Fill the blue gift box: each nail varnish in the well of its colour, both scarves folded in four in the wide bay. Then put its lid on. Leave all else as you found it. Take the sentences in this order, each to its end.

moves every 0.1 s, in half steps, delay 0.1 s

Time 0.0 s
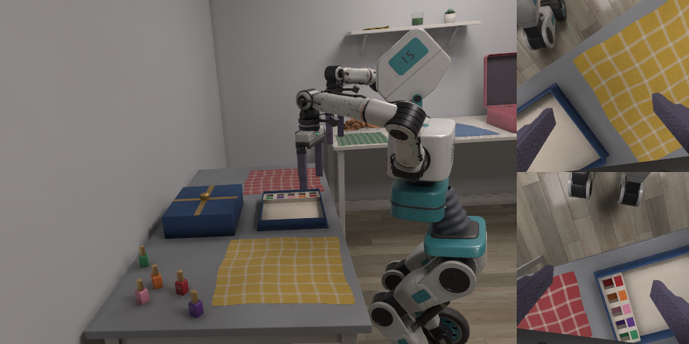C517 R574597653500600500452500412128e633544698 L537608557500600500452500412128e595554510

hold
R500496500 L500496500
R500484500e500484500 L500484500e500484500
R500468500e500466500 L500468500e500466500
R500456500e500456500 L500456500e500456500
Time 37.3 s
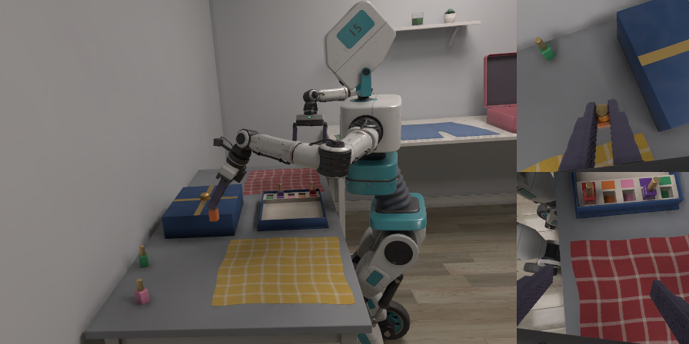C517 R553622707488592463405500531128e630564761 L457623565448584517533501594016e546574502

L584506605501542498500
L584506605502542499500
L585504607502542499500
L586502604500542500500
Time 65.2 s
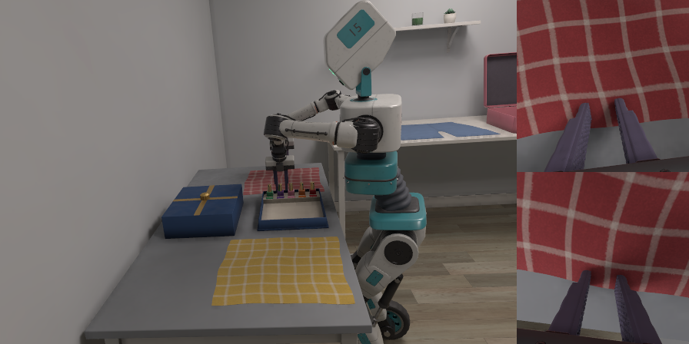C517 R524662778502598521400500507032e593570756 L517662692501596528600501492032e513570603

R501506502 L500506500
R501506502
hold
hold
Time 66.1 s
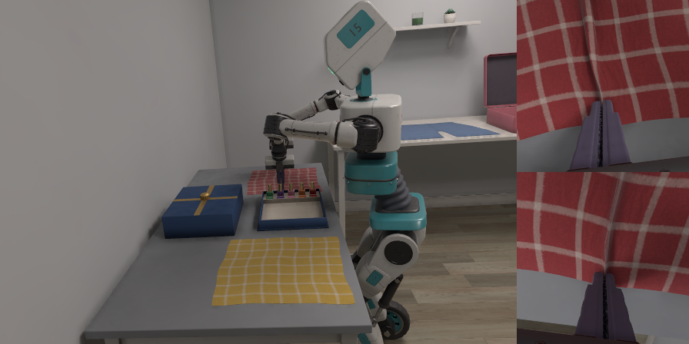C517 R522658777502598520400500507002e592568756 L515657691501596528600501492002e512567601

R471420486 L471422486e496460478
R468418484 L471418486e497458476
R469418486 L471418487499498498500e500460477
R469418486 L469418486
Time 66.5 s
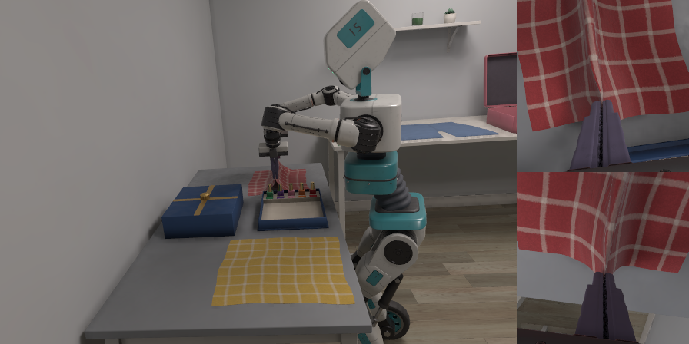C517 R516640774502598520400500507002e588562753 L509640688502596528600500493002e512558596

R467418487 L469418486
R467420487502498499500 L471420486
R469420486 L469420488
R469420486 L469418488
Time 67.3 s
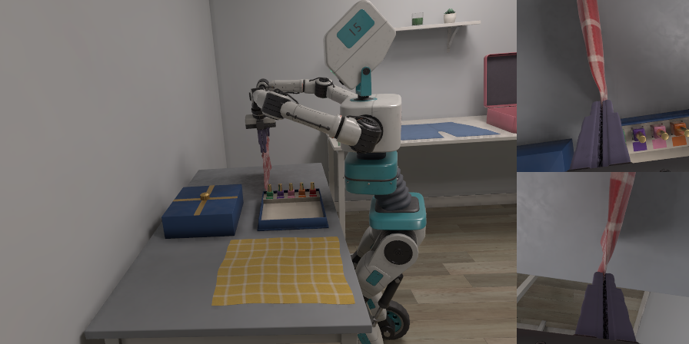C517 R506610768501599513400500506002e578552745 L500610682502596528600500493002e513547590

R549538496459500503500 L547536497
R555548497457500504500 L555550497
R557548494461500503500 L557550496
R555546495473500501500 L555548495e500500500
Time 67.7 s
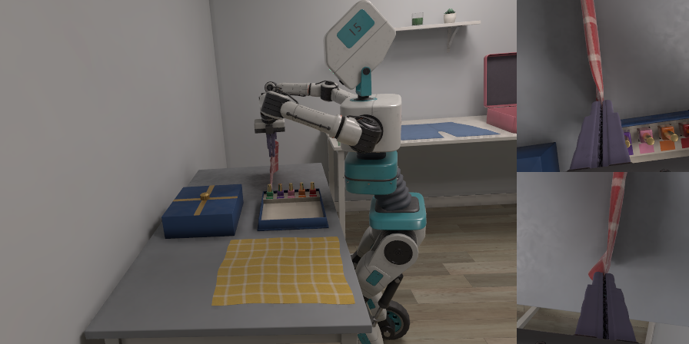C517 R517619767498598483400500506002e588560753 L511619681502596528600500493002e513548588

R551544498487500499500e551518525 L553546495
R551544498494500500500e552512522 L551544496
R551542498494500500500 L551542496
R551542498494500500500 L551542496
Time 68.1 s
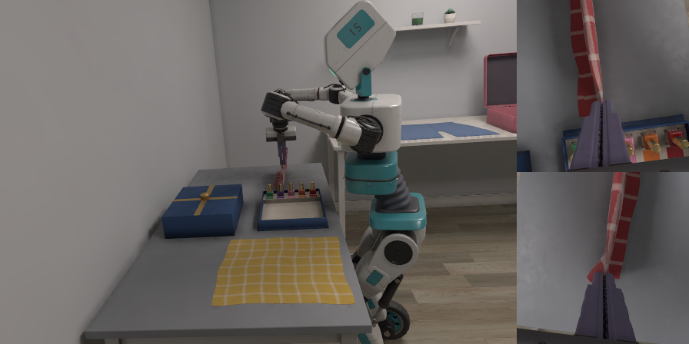C517 R528629766498597475400500506002e600564758 L523629681502596528600500493002e513548589

R551542498494500500500 L551542496
R551542498494500500500 L550544494
R551542498494500500500 L551544496
R549542498494500502500 L551544496
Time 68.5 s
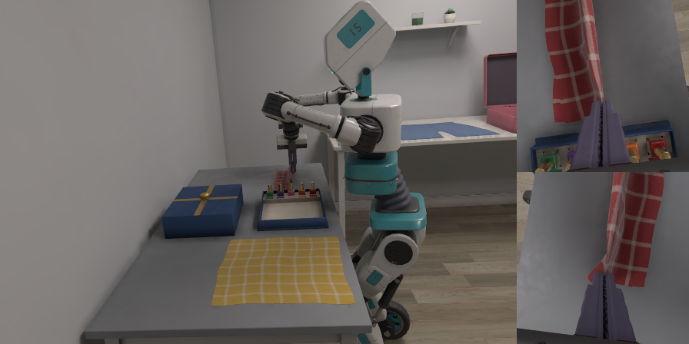C517 R541639766498595470400500506002e611569761 L535639680502596528600500493002e514549593

R549542498494500502500 L551542496
R551542498494500500500 L549542496
R551542496494500500500 L548542494e514500533
R549542496494500500500 L550542494
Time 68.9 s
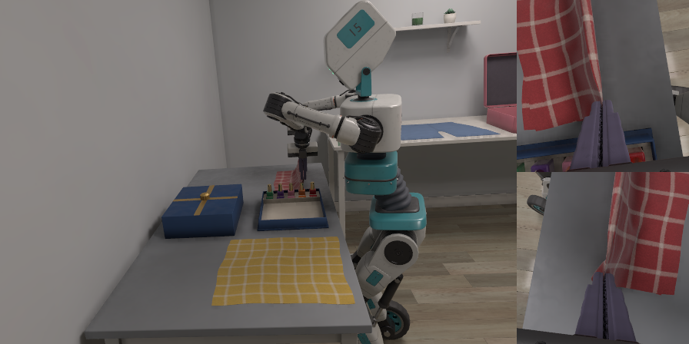C517 R552649765498594466400500506002e622573762 L546649679502596527600500493002e516550599

R551540498494500500500 L551542496
R551542498494500500500 L551544496
R549540498494500500500 L551542496
R543536498494500502500 L544538496
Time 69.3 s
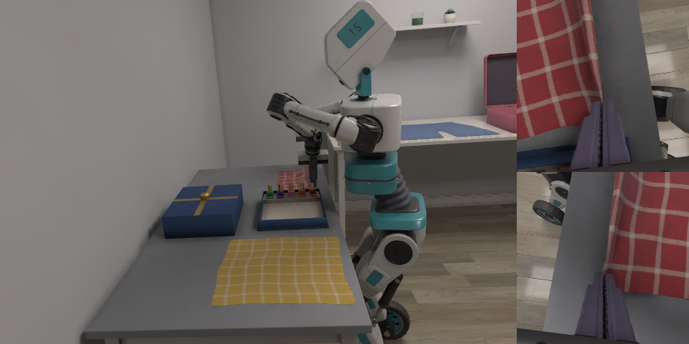C517 R561656764498592462400500506002e630576762 L556657679502596528600500493002e519552607

R537530498496500501500 L536532496
R521518500498500501500 L520518496
L506506498
hold
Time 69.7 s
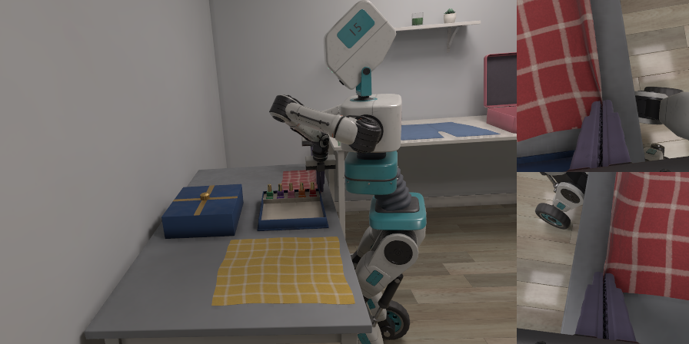C517 R566661764497591460400500506002e633577761 L561661678502596528600500493002e520554611

hold
hold
R501498502500500500520 L499498498500498500520
hold
R500496500 L500498500
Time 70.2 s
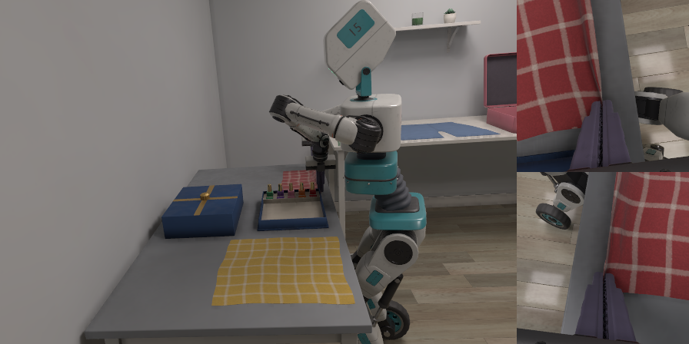C517 R567661764497591460400500506012e633577761 L561661678502596528600500494002e520554611

L500498500
R500496500 L501496502
R500492500 L500492500
R498472499 L500470500
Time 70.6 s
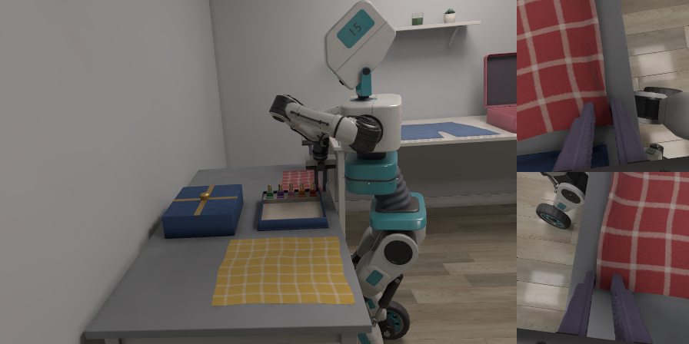C517 R567659764497591460400500506022e634576761 L561660678502596528600500494022e520554611

R494448493500502500510 L498444501
R482434472500508500500 L492422500
R467432449498516501500 L482414497498504501534
R449450425498526501500 L449426490497518503500
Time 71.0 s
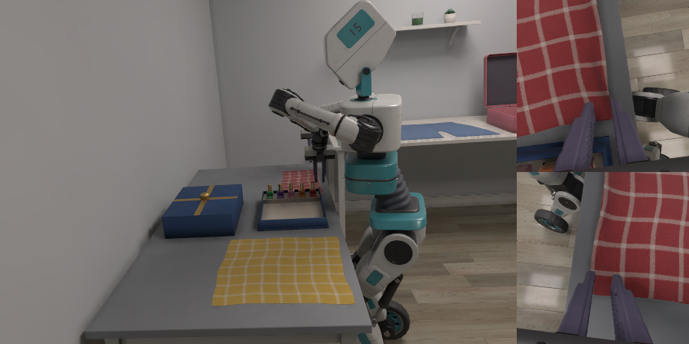C517 R563647758494591460401499513022e637576760 L559645678502596527600500493022e520546604

R436470408498532501500 L415446485495534504500
R429480400496534501500 L391470482493542504500
R429482398496536501500 L381486478491544505500
R431482397496536501500e470486504 L379492477491544507500e484520473
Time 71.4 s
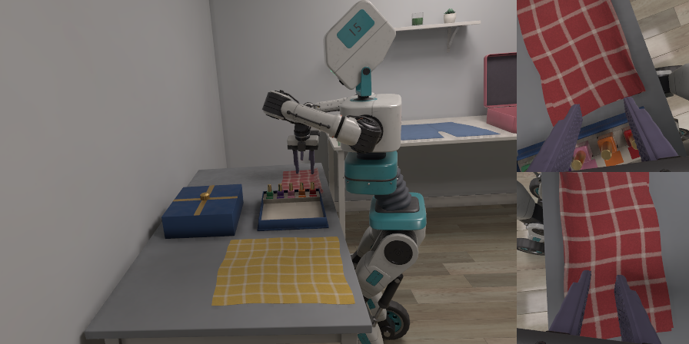C517 R548641738484591462407499537032e634575761 L537637673506597522594502465056e512550590

R431482399497536503500 L377490477491544507500e483526470
R430482402497536503500 L377490477493544506500e483534478
R429486400497534503500 L376492475491544507500
R429484400497534503500 L375490478491544507500
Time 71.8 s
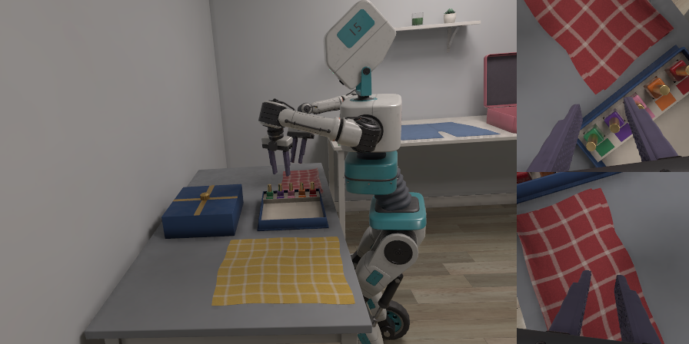C517 R533637716473590466420499560032e623571762 L511634668508599514578502437056e509556585

R430482402496536501500 L377490477491544507500
R430482402497536503500e402464485 L379490479494544508500
R430482402497536503500 L386490481494542508500
R435484404497534503500 L410492484493532506500
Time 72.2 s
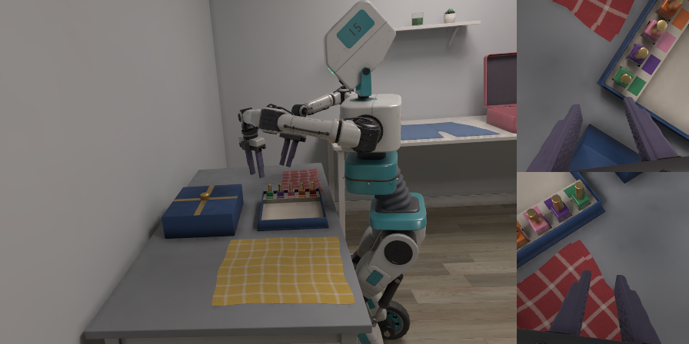C517 R519634694464589473438499578032e601564758 L485632663508600506554501416056e509561590

R437484412497532503500 L437494491495522506500
R451488431496526501500 L468498497497512505500
R467492451496518501500 L487500499
R483496478499510502500
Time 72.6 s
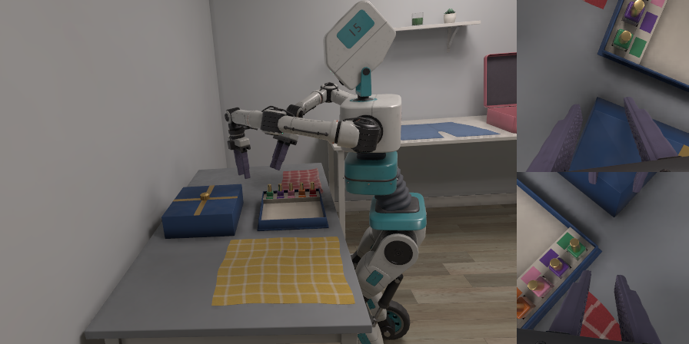C517 R508631678459589479454500589032e583559750 L476632661507600503545500411056e510563595

R494498493
R500500500
hold
hold
hold
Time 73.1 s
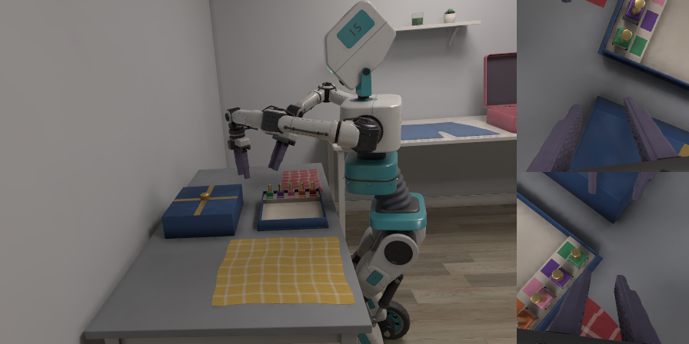C517 R507631677458588479455500589032e582559749 L476632661506600503545500411056e510563595

B498500496
B493500485
B487500469
R503498503 L505498503500502500500 B481501453
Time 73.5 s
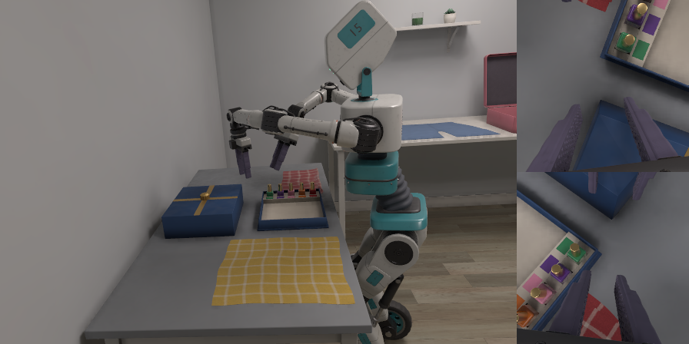C517 R512631681457588481459500591032e591559750 L480632667506600503541500409056e512563599

R503498503 B475501441
R502498501500502500500 L502500501 B472502434
L502498501 B472502432
R499500498500500500500 B473502435
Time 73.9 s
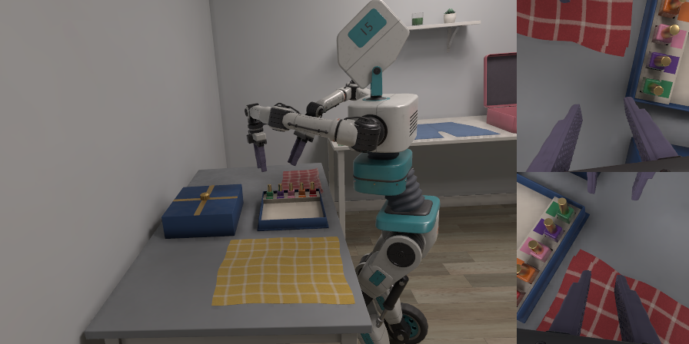C517 R540630697454588491481500598032e626559747 L505631689507600501519500402056e520563615

B476501442
B480501452
L498500499 B486501466
L496502499 B493500482
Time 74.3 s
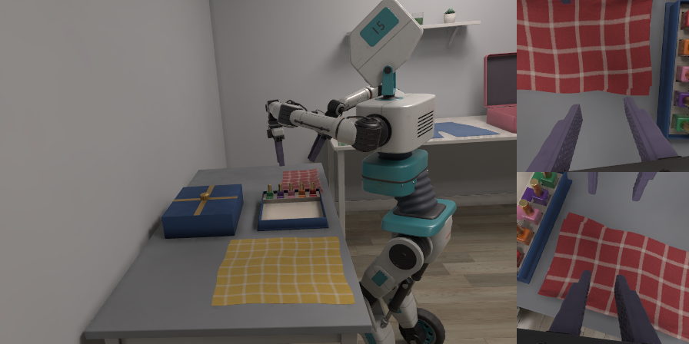C517 R556630702453588497493500600032e652559740 L521631699507600500507500400056e528563625

L496502499 B503500489
R496502499 L496502499 B515500480
R498502501 L499502502 B526499464
B530498455
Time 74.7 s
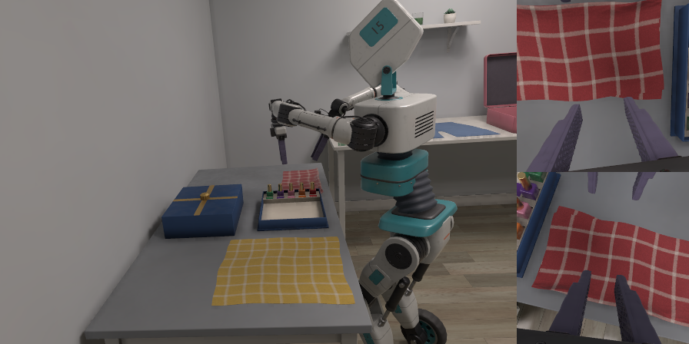C517 R559631713453588501501500600032e657559742 L523631713507600500499500400056e525563635

B526499460
B515500476
hold
R499498496 L498498494
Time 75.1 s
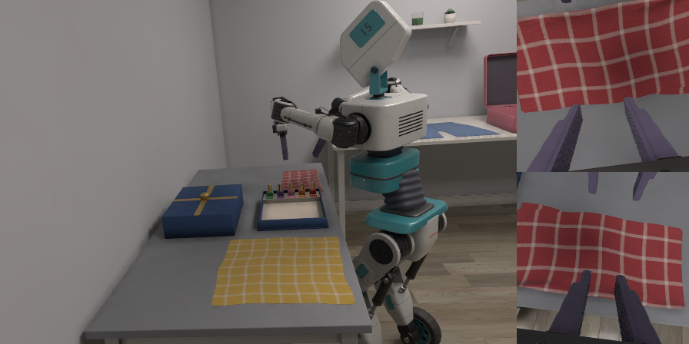C517 R561631722453588503507500600032e662559746 L526632724507600499493500400056e522563650

hold
hold
hold
hold
R499526498 L501526498
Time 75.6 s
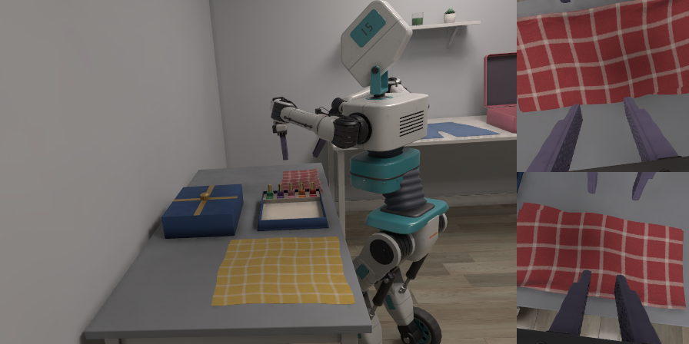C517 R561631721453588503507500600032e661559745 L526632723507600499493500400056e522563648

R499556496 L503556497
R498576494 L505578496
R498582494500498500500 L507584494
R498580494e487538506 L507582494
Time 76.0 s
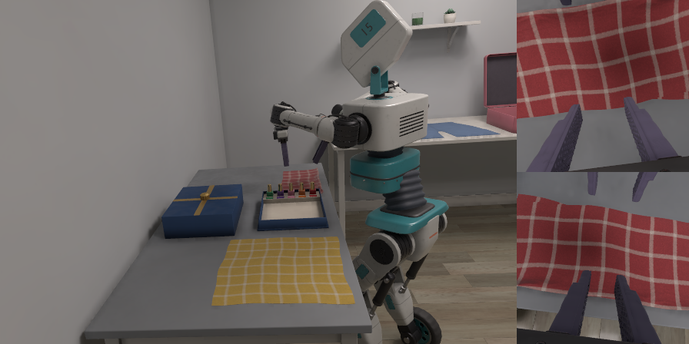C517 R560643720453588503507500600032e658566747 L527644722507600499493500400056e520570648

R499572496e484536503 L505574494
R499556498e488530501 L503558497
R500542500e494522502 L501542498
R500534500e496518501 L500534500
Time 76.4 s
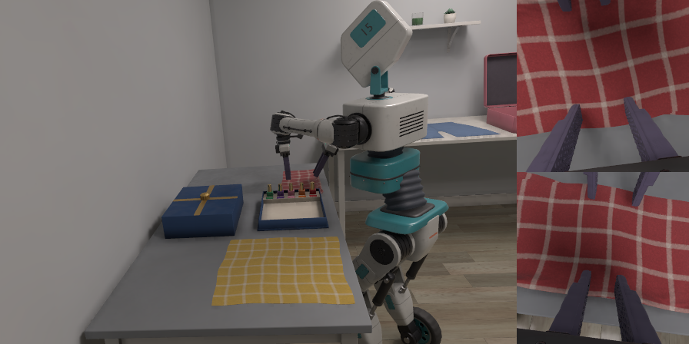C517 R560657719453588503506500600032e656573747 L527659721507600499493500400056e520576649

R501532498500500500468e496516501 L500530500500498500460
R500518500 L500518500500498500460
R502508501 L500508500500500500490
L500508500499500498490
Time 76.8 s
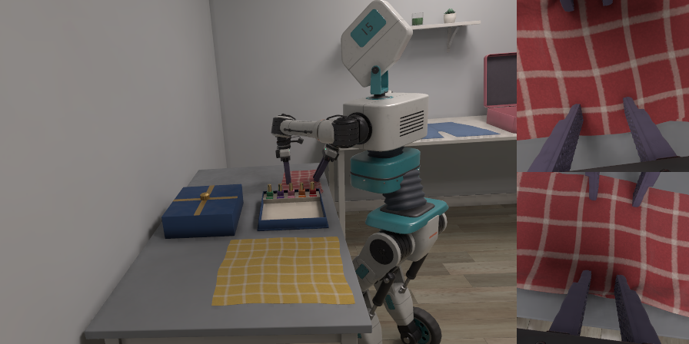C517 R560661719453588503506500600032e655574747 L527663721507600500494500400033e520578649

R502506501 L500506500499500498490
L500506500500500500492
L500504500500500500492
R502504501 L499504498500500500490
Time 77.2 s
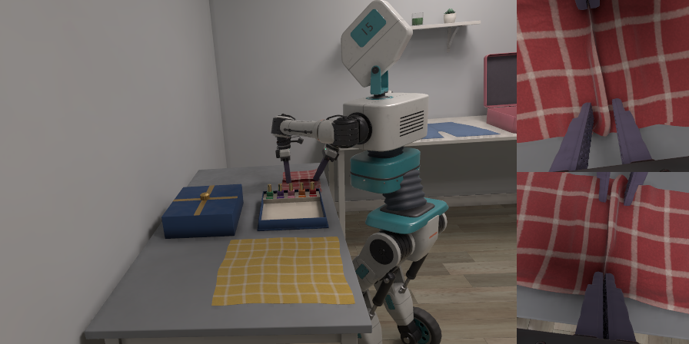C517 R560661719453588503506500600002e655574747 L528663722507600500494500400023e520578649

L499504498499500498494
L500504500499500498495
L500504500500500500495
L499504498498500501490
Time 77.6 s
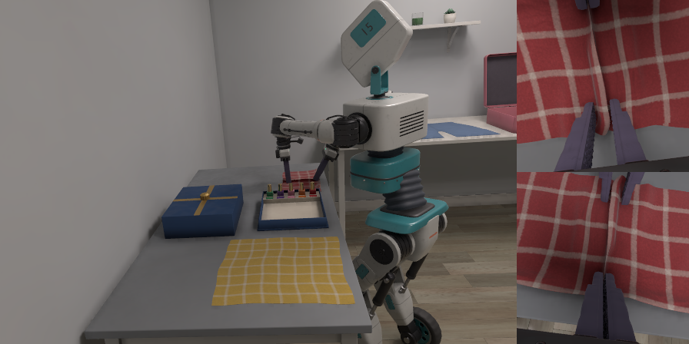C517 R560661719453588503506500600002e655574747 L527662722507600500494501400024e520578649

L499504498498500501493
hold
hold
R502500501 L500500500
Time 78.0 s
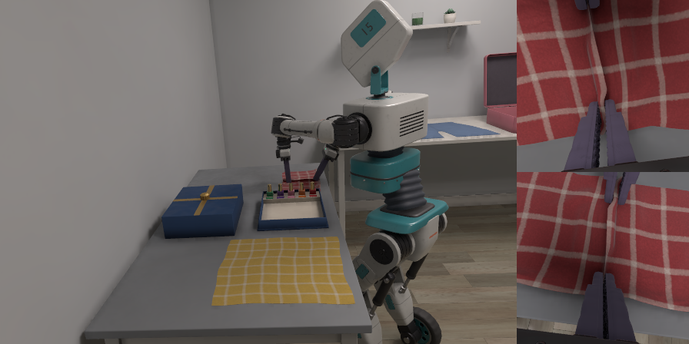C517 R560661719453588503506500600002e655574747 L528662722507600500494500400014e520578649

R502494501 L500494500499500498495
R501488502 L500488500499500498495
R500482500 L498480501
R500476500 L500476500
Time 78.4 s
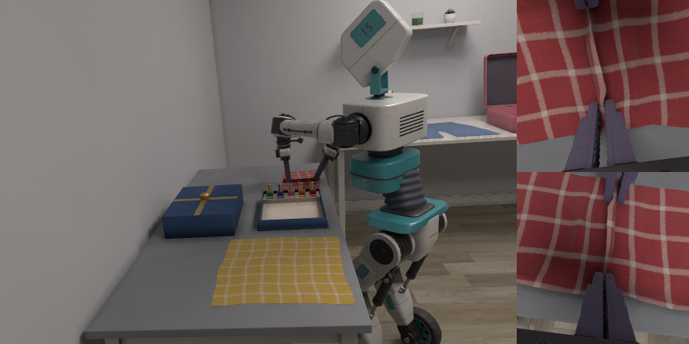C517 R560660719453588503506500600002e656573747 L528661721507600499494500400008e520577649

R500476500 L500476500
R502484499 L499484498
hold
hold
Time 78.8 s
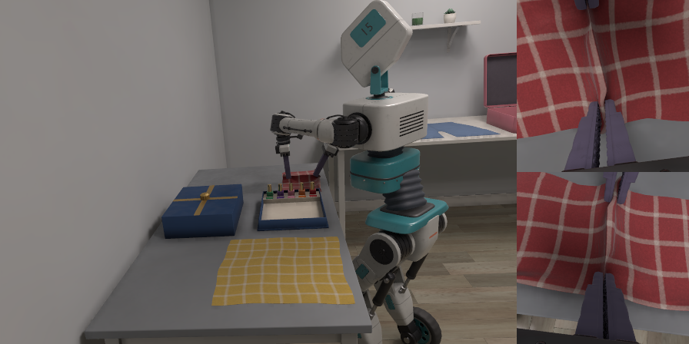C517 R560656719453588503506500600002e656571747 L528657721508600499494500400008e519575648

hold
R498512501 L498512501
R500522500 L498524501
R500524500 L500526500
